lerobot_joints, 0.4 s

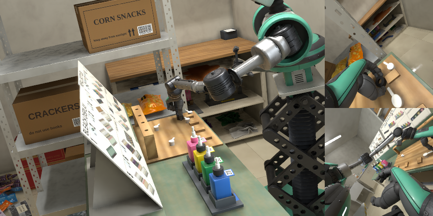R joints -27 12 -2 139 95 -80 14, 197 -6 183, -59 80 -1, 81 59 -1, 51, tips 15 14 124, 24 80 126, 6 80 125, -10 40 66, -21 39 60. L joints 74 29 -84 83 86 -48 -27, 522 -12 25, 1 0 -100, -27 96 0, 29, tips 15 -21 124, 24 -63 126, 6 -65 125, -10 -40 66, -22 -39 60. Torso joints 256. Base. Camera 200 1676 707, 22 -91 -34, -97 -17 -17
{"right_j1.pos": -27.3, "right_j2.pos": 11.6, "right_j3.pos": -2.1, "right_j4.pos": 138.8, "right_j5.pos": 95.2, "right_j6.pos": -79.5, "right_j7.pos": 14.4, "right_grip.pos": 53, "right_thumb_x.pos": 15.1, "right_thumb_y.pos": 13.8, "right_thumb_z.pos": 124.5, "right_index_x.pos": 23.7, "right_index_y.pos": 79.8, "right_index_z.pos": 125.6, "right_middle_x.pos": 6.4, "right_middle_y.pos": 80.0, "right_middle_z.pos": 125.4, "right_ring_x.pos": -9.7, "right_ring_y.pos": 39.9, "right_ring_z.pos": 66.1, "right_little_x.pos": -21.5, "right_little_y.pos": 38.9, "right_little_z.pos": 59.6, "left_j1.pos": 73.8, "left_j2.pos": 29.1, "left_j3.pos": -84.2, "left_j4.pos": 82.7, "left_j5.pos": 86.5, "left_j6.pos": -48.0, "left_j7.pos": -27.2, "left_grip.pos": 30, "left_thumb_x.pos": 15.0, "left_thumb_y.pos": -20.6, "left_thumb_z.pos": 123.7, "left_index_x.pos": 23.9, "left_index_y.pos": -62.9, "left_index_z.pos": 125.6, "left_middle_x.pos": 6.2, "left_middle_y.pos": -65.5, "left_middle_z.pos": 125.1, "left_ring_x.pos": -9.8, "left_ring_y.pos": -40.5, "left_ring_z.pos": 65.6, "left_little_x.pos": -21.5, "left_little_y.pos": -39.1, "left_little_z.pos": 59.6, "t1.pos": 256.0, "forward.pos": 0.0, "left.pos": 0.0, "turn_left.pos": 0.0}

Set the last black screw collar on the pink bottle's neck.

{"right_j1.pos": -27.3, "right_j2.pos": 11.6, "right_j3.pos": -2.2, "right_j4.pos": 138.9, "right_j5.pos": 95.1, "right_j6.pos": -79.5, "right_j7.pos": 14.3, "right_grip.pos": 53, "right_thumb_x.pos": 15.4, "right_thumb_y.pos": 13.4, "right_thumb_z.pos": 124.5, "right_index_x.pos": 23.7, "right_index_y.pos": 80.0, "right_index_z.pos": 125.6, "right_middle_x.pos": 5.9, "right_middle_y.pos": 79.4, "right_middle_z.pos": 125.4, "right_ring_x.pos": -9.7, "right_ring_y.pos": 40.0, "right_ring_z.pos": 66.1, "right_little_x.pos": -21.4, "right_little_y.pos": 39.2, "right_little_z.pos": 59.8, "left_j1.pos": 76.2, "left_j2.pos": 34.3, "left_j3.pos": -83.8, "left_j4.pos": 90.8, "left_j5.pos": 81.6, "left_j6.pos": -48.7, "left_j7.pos": -15.0, "left_grip.pos": 12, "left_thumb_x.pos": 16.0, "left_thumb_y.pos": -33.1, "left_thumb_z.pos": 121.6, "left_index_x.pos": 22.8, "left_index_y.pos": -58.3, "left_index_z.pos": 123.5, "left_middle_x.pos": 6.2, "left_middle_y.pos": -60.2, "left_middle_z.pos": 122.9, "left_ring_x.pos": -9.8, "left_ring_y.pos": -40.5, "left_ring_z.pos": 62.6, "left_little_x.pos": -20.5, "left_little_y.pos": -39.1, "left_little_z.pos": 56.5, "t1.pos": 256.0, "forward.pos": 0.0, "left.pos": -0.2, "turn_left.pos": 0.0}
